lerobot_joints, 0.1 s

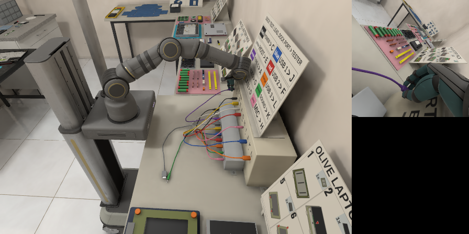R joints -23 59 -22 58 61 71 -109, 567 218 138, 5 2 -100, -10 99 2, 7, tips 10 29 105, 19 47 105, 4 49 106. Torso joints 585. Base. Camera 389 -711 776, -9 74 -67, 100 8 -5
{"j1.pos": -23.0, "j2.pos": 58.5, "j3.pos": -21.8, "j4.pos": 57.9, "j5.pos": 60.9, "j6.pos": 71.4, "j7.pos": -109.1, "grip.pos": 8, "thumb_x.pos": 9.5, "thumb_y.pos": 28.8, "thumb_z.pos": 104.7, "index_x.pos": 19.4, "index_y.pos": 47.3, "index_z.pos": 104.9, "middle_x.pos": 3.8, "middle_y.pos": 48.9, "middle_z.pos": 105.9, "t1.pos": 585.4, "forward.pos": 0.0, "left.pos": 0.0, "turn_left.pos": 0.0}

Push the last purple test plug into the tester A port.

{"j1.pos": -23.6, "j2.pos": 57.6, "j3.pos": -21.9, "j4.pos": 59.8, "j5.pos": 61.8, "j6.pos": 68.5, "j7.pos": -108.0, "grip.pos": 0, "thumb_x.pos": 13.5, "thumb_y.pos": 51.8, "thumb_z.pos": 95.7, "index_x.pos": 17.5, "index_y.pos": 36.8, "index_z.pos": 100.5, "middle_x.pos": 4.8, "middle_y.pos": 34.9, "middle_z.pos": 98.9, "t1.pos": 585.4, "forward.pos": 0.1, "left.pos": 0.0, "turn_left.pos": 0.0}
